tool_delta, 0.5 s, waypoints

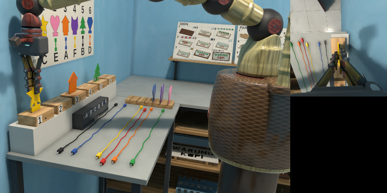R -366 254 926, 0 100 0, -97 0 23, 4. Base. Camera 471, 2 27 96, 100 -6 0

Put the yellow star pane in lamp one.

R500502506500500500496 B500500500
